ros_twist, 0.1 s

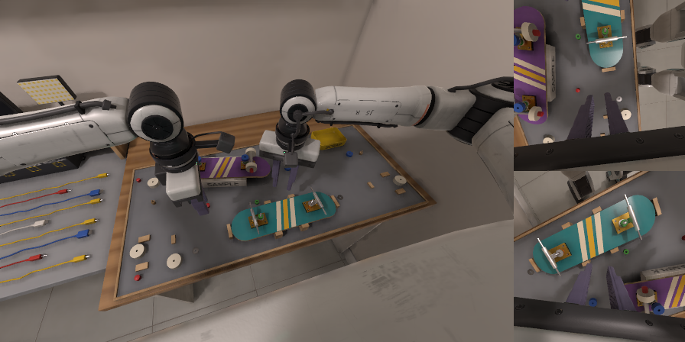R 414 -177 905, 0 -1 -100, 55 84 -1, 30. L 384 47 945, 0 0 -100, -100 0 0, 22. Base. Camera 143 -21 1350, 59 -17 -79, -28 -96 0

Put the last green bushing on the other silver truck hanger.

right_twist: {linear: {x: 0.011, y: 0.104, z: -0.050}, angular: {x: -0.01, y: -0.01, z: 1.21}}
right_gripper: {position: 0.030}
left_twist: {linear: {x: 0.049, y: 0.200, z: 0.045}, angular: {x: 0.00, y: 0.00, z: 0.00}}
left_gripper: {position: 0.022}
cmd_vel: {linear: {x: 0.000, y: 0.000}, angular: {z: 0.00}}
